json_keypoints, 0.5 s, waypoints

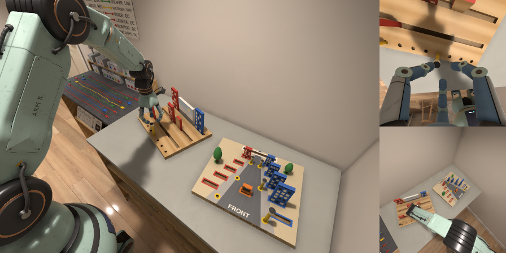R 490 182 149, 0 -1 -100, -58 -82 1, 39, tips 0 -27 147, 24 14 147, -24 14 147. Base. Camera 98 -377 683, 57 47 -67, 62 -79 -3
{"arm": {"points": [490.1, 183.2, 268.6, 506.8, 205.9, 148.3, 472.7, 157.9, 148.9], "thumb": [0.0, -27.2, 146.7], "index": [23.6, 13.7, 147.0], "middle": [-24.0, 13.8, 146.9]}, "base": [0.0, 0.0, 0.000]}

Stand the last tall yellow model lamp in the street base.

{"arm": {"points": [490.3, 198.1, 256.3, 506.6, 222.0, 136.2, 473.5, 173.7, 136.4], "thumb": [0.0, -27.0, 146.7], "index": [23.4, 13.7, 147.0], "middle": [-24.0, 13.7, 147.0]}, "base": [0.0, -0.1, 0.000]}
